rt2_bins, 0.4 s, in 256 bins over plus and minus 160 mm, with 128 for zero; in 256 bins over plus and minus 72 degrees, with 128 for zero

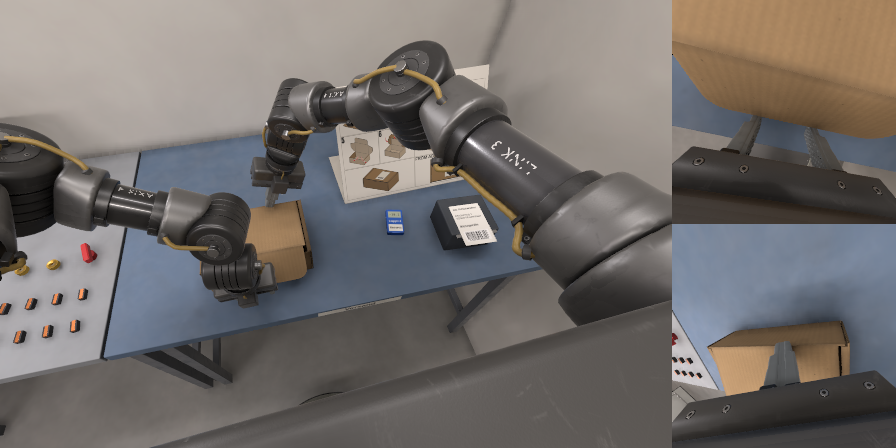R 632 20 919, 1 34 -94, -1 -94 -34, 0. L 427 87 872, 20 0 -98, -1 -100 0, 60. Base. Head -14 55. Camera 119 -17 1529, 55 -14 -82, -24 -97 0

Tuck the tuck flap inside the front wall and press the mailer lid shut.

0 128 128 129 128 128 128 255 149 128 158 128 128 128 116 128 128 128 128 128
